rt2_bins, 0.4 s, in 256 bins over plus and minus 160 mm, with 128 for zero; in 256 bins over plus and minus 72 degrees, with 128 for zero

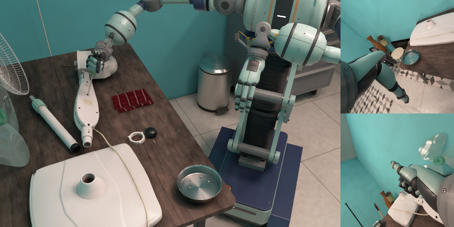R 520 -567 241, 52 85 -8, 82 -46 34, 0, tips 68 94 80, 22 39 60, 5 38 58, -12 34 51. L 517 -41 253, 0 0 -100, -100 0 0, 96, tips 15 12 123, 21 -106 124, 4 -106 125, -13 -107 122. Camera 1496 97 982, -71 -29 -64, -38 93 0

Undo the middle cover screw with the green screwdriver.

0 124 129 127 128 129 134 255 128 128 128 128 128 128 128 128 128 128 128 128 128 128 128 128 128 128 0 128 128 128 128 128 128 128 128 128 128 128 128
